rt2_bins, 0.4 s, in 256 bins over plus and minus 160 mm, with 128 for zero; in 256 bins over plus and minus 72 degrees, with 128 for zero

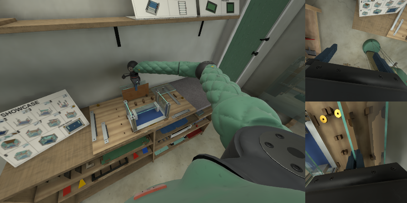R 862 -238 988, 0 0 -100, 100 0 0, 4. L 497 601 1434, 0 0 -100, 0 -100 0, 110. Base. Head -27 43. Camera 137 -35 1539, 64 -33 -69, -45 -89 1

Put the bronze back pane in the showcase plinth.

0 109 128 192 128 128 128 255 128 128 128 128 128 128 0 128 128 128 128 128
